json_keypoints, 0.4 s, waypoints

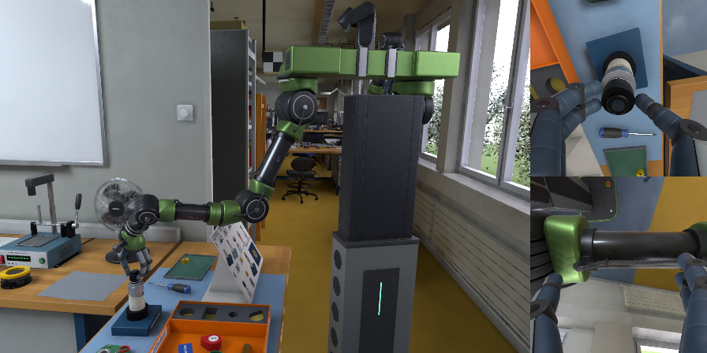R 236 -245 1625, 0 0 -100, 100 0 0, 126, tips 0 -75 145, 12 74 147, -12 74 147. L 19 775 1026, 0 -2 -100, 54 84 -2, 37, tips 0 27 145, 12 -27 146, -12 -27 146. Base. Camera -1138 555 1558, 97 -18 -18, -18 -98 1
{"right": {"points": [235.9, -244.4, 1745.3, 162.6, -244.6, 1625.4, 308.7, -244.6, 1625.2], "thumb": [0.0, -75.2, 145.4], "index": [11.5, 73.7, 146.7], "middle": [-11.5, 73.7, 146.7]}, "left": {"points": [19.4, 777.4, 1146.3, 34.7, 799.2, 1025.8, 4.0, 751.2, 1026.7], "thumb": [0.0, 27.4, 145.0], "index": [11.5, -26.7, 146.5], "middle": [-11.5, -26.7, 146.4]}, "base": [0.0, 0.0, 0.000]}

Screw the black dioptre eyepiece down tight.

{"right": {"points": [235.8, -243.5, 1745.5, 162.6, -243.6, 1625.6, 308.7, -243.6, 1625.4], "thumb": [0.0, -74.5, 145.7]}, "left": {"points": [21.0, 776.0, 1146.7, 29.3, 791.4, 1026.6, 12.0, 760.3, 1026.7], "thumb": [0.0, 18.5, 143.0], "index": [11.5, -18.3, 145.2], "middle": [-11.5, -18.4, 144.9]}, "base": [0.2, -0.3, 0.000]}
